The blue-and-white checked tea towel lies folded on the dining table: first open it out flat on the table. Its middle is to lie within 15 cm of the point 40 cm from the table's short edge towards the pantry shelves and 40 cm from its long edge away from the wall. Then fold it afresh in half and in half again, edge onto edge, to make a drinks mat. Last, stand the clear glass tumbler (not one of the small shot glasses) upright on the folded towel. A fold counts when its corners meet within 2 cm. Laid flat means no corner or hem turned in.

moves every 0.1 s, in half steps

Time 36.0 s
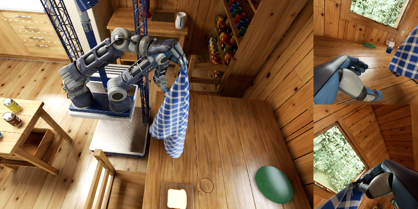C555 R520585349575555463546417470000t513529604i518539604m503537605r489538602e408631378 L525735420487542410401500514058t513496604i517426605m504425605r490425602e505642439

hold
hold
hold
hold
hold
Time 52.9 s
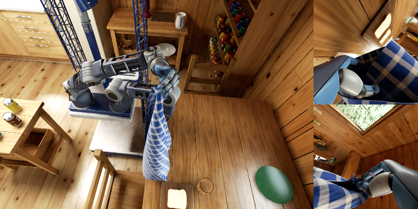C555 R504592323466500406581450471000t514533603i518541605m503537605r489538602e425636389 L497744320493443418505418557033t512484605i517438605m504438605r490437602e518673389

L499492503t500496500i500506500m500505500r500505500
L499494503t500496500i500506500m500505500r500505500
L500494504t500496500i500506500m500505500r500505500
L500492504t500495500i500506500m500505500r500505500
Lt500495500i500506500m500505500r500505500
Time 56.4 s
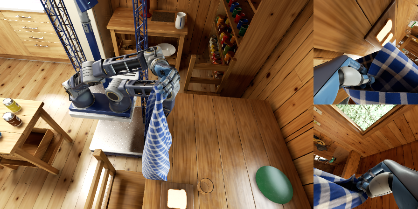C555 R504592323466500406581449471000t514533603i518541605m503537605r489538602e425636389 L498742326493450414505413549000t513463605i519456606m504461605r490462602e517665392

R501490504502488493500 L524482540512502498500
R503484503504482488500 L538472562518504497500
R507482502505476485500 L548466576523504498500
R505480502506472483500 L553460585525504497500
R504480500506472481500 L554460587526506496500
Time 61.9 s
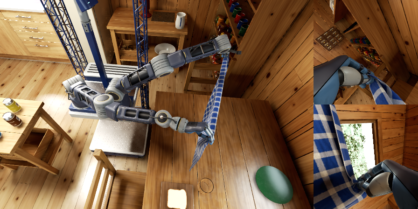C555 R557658317567548443562422508000t513534603i519541605m503538605r489538602e434671367 L608658456532594508466519408000t512462605i519457606m504462604r490462602e506641410

hold
hold
hold
hold
hold
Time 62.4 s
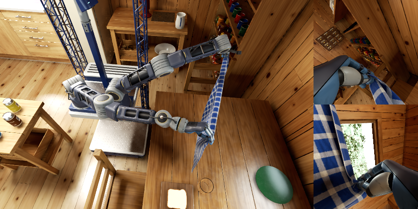C555 R557658317567548443562422508000t513534603i519541605m503538605r489538602e434671367 L608658456532594508466519408000t512462605i519457606m504462604r490462602e506641410

hold
hold
hold
hold
hold
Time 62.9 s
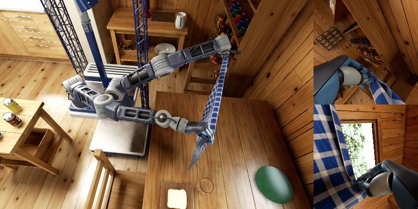C555 R557658317567548443562422508000t513534603i519541605m503538605r489538602e434671367 L608658456532594508466519408000t512462605i519457606m504462604r490462602e506641410

hold
hold
hold
hold
R489504506503496507500 L489508506498498505500
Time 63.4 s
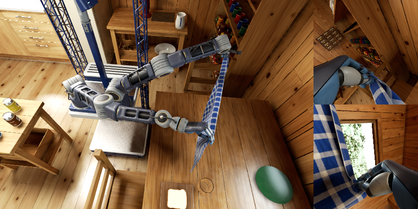C555 R557659317567548444562422508000t513534603i519541605m503538605r489538602e434671367 L608659456532594508466519408000t512462605i519457606m504462604r490462602e506641410

R481514507506494515500e477468489 L482518509496496512500
R476520505507494519500e475466490 L480522510495494515500
R476524505508492521500e476476488 L478524508495492515500
R472524506508492522500i495473483e476488481 L473526508495492515500
R471526509509490524500e480498480 L474528510496492517500
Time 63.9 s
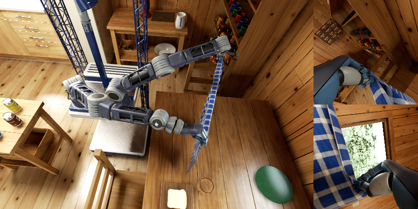C555 R551666318560564452575434507000t513535602i519542605m503538605r489538602e428665364 L602666458519598505470511405000t512462605i519457606m504462604r490462602e507642411

R467532508511488528500 L470534511494492517500
R455542511513484534500 L456546514493492515500
R443552513517482539500 L442556516494494513500
R437556515519480540500 L435558516497496510500
R435556516519480538500 L434560518498496507500e460462479
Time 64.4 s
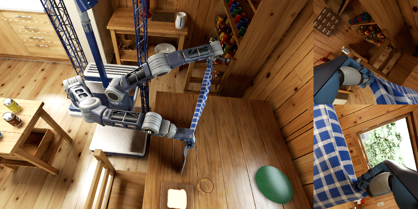C555 R538680321542586471591460512000t513535602i519542605m503538606r489538602e421667357 L589680461506600502475503403000t512462605i519456606m504462604r490462602e502637407

R434556516519480538500 L434560516498496507500e462466484
R434558516519482538500 L432560517498498507500e468472484
R435560514519482538500 L432560519498498505500
R435560516519482538500 L434560518498498505500
R437560515515484533500 L436560518498498505500
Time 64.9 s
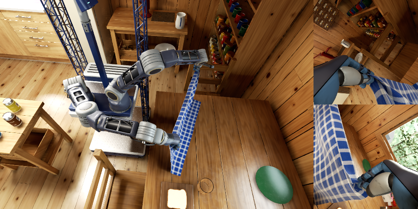C555 R520696326514599492597489523000t512535602i519542605m503539606r489538602e417670353 L571697465501600500477500403000t512462605i519456606m504462604r490462602e493630403

R437562515511488524500 L436562518497498503500
R437564515508492514500 L435562516496498501500
R435564514503496507500e427520453 L436564518496500501500
R437562515501498504500e424520458 L436564518496500501500
R438564517503498503500 L438564517496500501500
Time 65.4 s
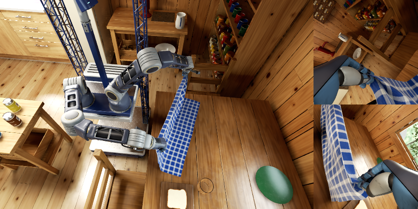C555 R504714329504600497596497527000t512536602i519542606m503539606r489538602e402674343 L554715469500600497477497403000t512461605i519456606m504462604r490462602e490627403

R438564517503498503500 L438564517494500502500
R437564515501498504500 L438564517
R439564514501498504500 L438564517496500500500
R439564514503498503500 L437566515496500500500
R442564516503498503500e447526484 L436564518494500502500
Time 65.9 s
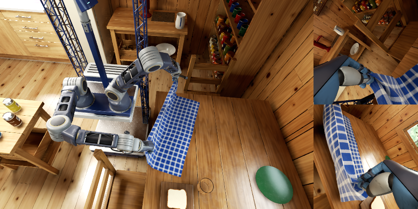C555 R487732333501600500596499528000t512536602i519542605m503539606r489538602e385678337 L537733473499600493477493403000t512461605i519456606m504462604r490462602e492628406

R445562512e452528486 L436564518494500502500
R455554511501498502500 L436564518492500501500
R460546508 L436564518490500502500
R464544507 L436562518490500502500
R465544509 L436562518491500504500
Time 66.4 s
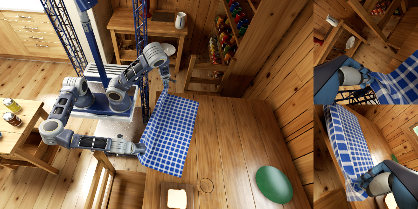C555 R476746335500600500596500529000t512536602i519542605m503539606r489538602e374683335 L520750477497599485478485404000t512461605i519456606m504462604r490462602e497631419

R467544508 L436562518491500504500
R467544508 L436562518490500502500
R467546508e475522497 L436562518490500502500
R469542509e473522497 L442558516490500502500
R475532507 L454546513492500501500
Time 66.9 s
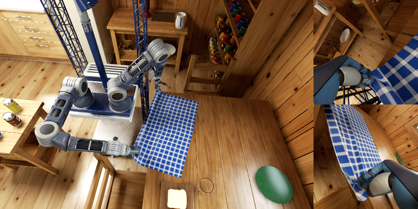C555 R468759337500600500596500529000t512536602i519542605m503539606r489538602e367688334 L504767481495597476478476405000t512461605i519455606m504462604r490462602e502639438

R483520506 L469530509494500500500
L485514506
hold
R500498500
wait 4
L499500503
R500498500
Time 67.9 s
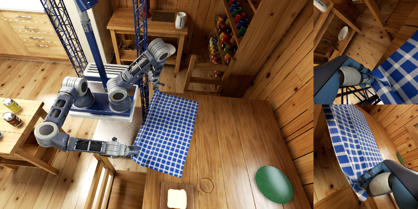C555 R466761337500600500596500529000t512536602i519542605m503539606r489538602e365689334 L501770482495597475478474406000t513461605i519455606m504462604r490462602e502641444

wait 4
Lt507459472i495529483m501511493r500500501
Lt504474485i497517492m500500498r498491502
Lt501503498i499491500m499477503r498475503
Lt500533500i500475500m498463502r498466501
Lt501536501i499473498m500467501r501473499
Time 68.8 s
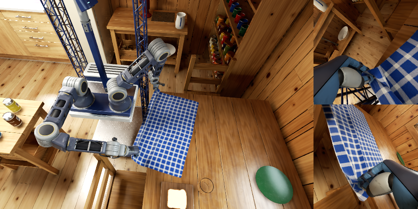C555 R466761337500600500596500529000t512536602i519542605m503539606r489538602e365689334 L501770482495597475478474406008t513466604i519446607m502443607r487440605e502641444

Lt500536499i499476497
Lt500516499i499489499m501493499r502493498
Lt499505499
Lm500499500
Li500501500
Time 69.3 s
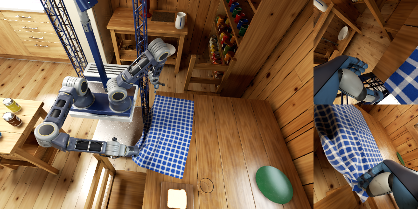C555 R466761337500600500596500529000t512536602i519542605m503539606r489538602e365689334 L501770482495597475478474406061t513497604i518424605m503424606r489424602e502641444

hold
hold
hold
hold
L501496502
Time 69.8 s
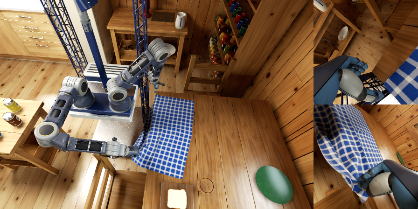C555 R466761337500600500596500529000t512536602i519542605m503539606r489538602e365689334 L501770482495597475478474406060t512497604i518425605m503425605r490424602e502641444

L500476506
L502454510
L505440507
L511438496502502499500
L526444467506512498500
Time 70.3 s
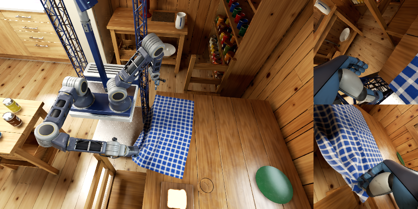C555 R466761337500600500596500529000t512536602i519542605m503539606r489538602e366689334 L503758482495597475477475406060t512497604i518425605m503425605r490424602e493631440

L543454437509522496500
L553462418511526494500
L555466413511528494500
L554468411511528494500
L553470409511526494500
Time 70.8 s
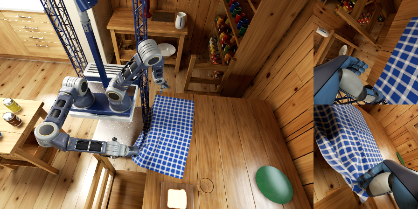C555 R466761337500600500596500529000t512536602i519542605m503539606r489538602e366689334 L516748461495599486455485412060t512497604i518425605m503425605r490424602e490625413

L553474407511526494500
L550478406511526494500
L547482403511528494500
L544488400511528494500
L538496398509530495500
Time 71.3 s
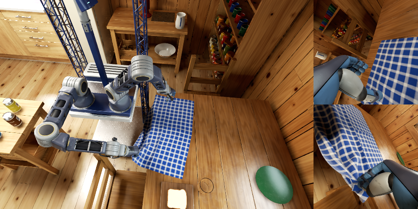C555 R466761337500600500596500529000t512536602i519542605m503539606r489538602e366689334 L529742435499600497434497425060t512497604i518425605m503425605r490424602e482627385

L533502396505532496500
L530506397504534499500e470520438
L525512397502534499500
L521518396500534500500
L519522397497534499500
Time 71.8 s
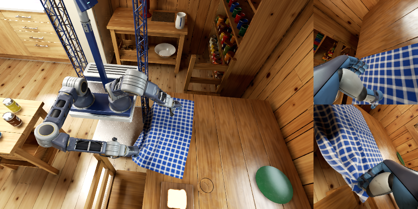C555 R466761337500600500596500529000t512536602i519542605m503539606r489538602e366689334 L536745407500600501414500449060t512497604i518425605m503425605r490424602e474632369

L515526398497534499500
L511530400500532500500
L511530398500532500500
L511530398498532501500
L511530400498532501500
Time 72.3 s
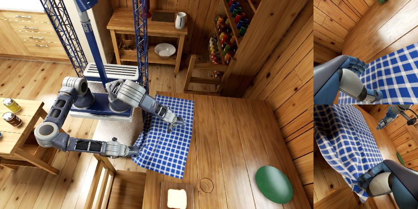C555 R466761337500600500596500529000t512536602i519542605m503539606r489538602e366689334 L540753378500600500403500477060t512497604i518425605m503425605r490424602e472639360

L511532400500532500500
L508530403500530500500
L508526414497528499500
L506518438497520499500
L504510464500512500500
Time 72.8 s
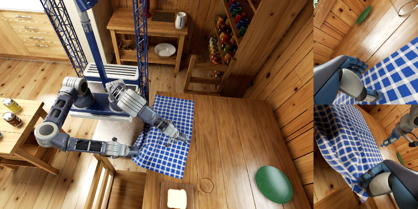C555 R466761337500600500596500529000t512536602i519542605m503539606r489538602e366689334 L542761354500600500400500503060t512497604i518425605m503425605r490424602e472646353

L501502485
hold
hold
hold
L504510518500502500500
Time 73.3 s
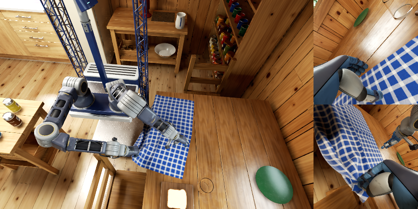C555 R466761337500600500596500529000t512536602i519542605m503539606r489538602e365689334 L542762352500600500400500506060t512497604i518425605m503425605r490424602e472647353

L513522534500504500500e532516505
L519534551500506500500e549526511
L523542560498508501500e560532518
L520540554498508501500e556532519
L515532539500506500500e542528514
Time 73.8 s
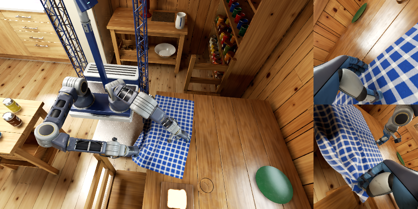C555 R466761337500600500596500529000t512536602i519542605m503539606r489538602e365689334 L548772365500600500401500512060t512497604i518425605m503425605r490424602e485653356

L508524522e525524503
L502520512e516524498
L500520506
L503518503
R506502498 L519510499499498498500
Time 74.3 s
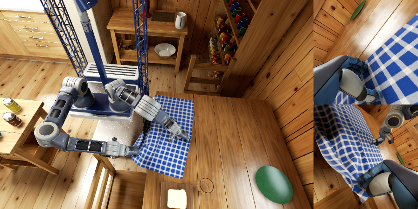C555 R467761337500600500596500529000t512536602i519542605m503539606r489538602e366689334 L549777367500600500401500512059t512497604i518425605m503426605r490424602e489659356

R512506493 L538504499
R520510486 L551502498500496500500
R525510482 L556502500501496502500i500499500m501497501
R528512483 L557502498501496502500
R529514481 L557502498498496501500m500496501
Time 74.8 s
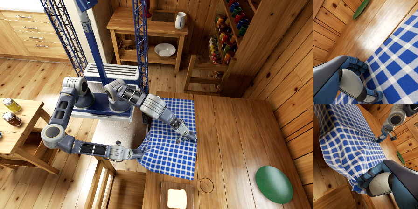C555 R473764333500600500596500529000t512536602i519542605m503539606r489538602e371693334 L563777366501600500400501509059t512497604i518425605m504427605r490424602e495661360

R532516477 L555502499498496501500i500498500m500495501
R532516477 L558502500501494502500
R534516477 L558502500i500499500m500494501
R535516478 L555502499500496500500
R531514480e536528506 L549502499498496501500i500501500m500494501
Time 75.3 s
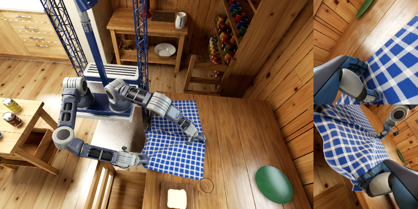C555 R482769326500600501596500529000t512536602i519542605m503539606r489538602e381700334 L578777365501600500400501505060t512497604i518424605m503426605r490424602e503665366

R525512482e530524506 L540502498m500494501
R514506491e514516503 L523502500501498502500m500494501
R504500499 L507504502
hold
Lm500493501
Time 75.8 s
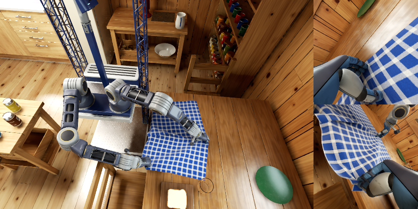C555 R485770324500600500596500529000t512536602i519542605m503539606r489538602e385704335 L583777365501600500400501504060t512497604i518424605m504425605r490424602e505667369

hold
hold
hold
R516502498500496500500 L515504505499496503500
R534504494500492500500 L533504507499492503500
